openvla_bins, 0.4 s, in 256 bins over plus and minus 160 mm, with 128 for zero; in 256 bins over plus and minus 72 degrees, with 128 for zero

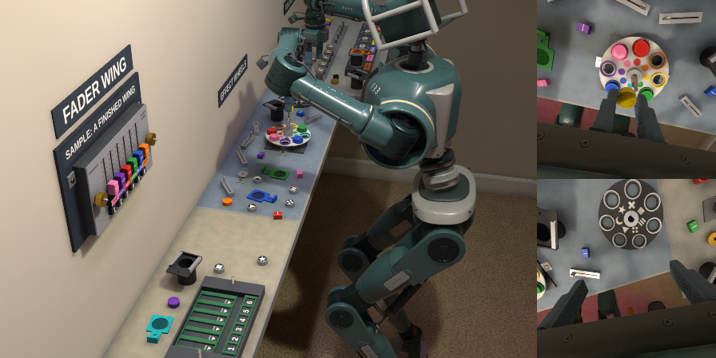R 151 -391 2280, 1 85 52, 36 -49 79, 110. L 63 -222 2050, 0 85 52, 22 -51 83, 24. Base. Camera 1885, 0 -85 -53

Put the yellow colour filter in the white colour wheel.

128 128 128 128 128 128 255 134 132 183 127 130 129 35 128 128 128
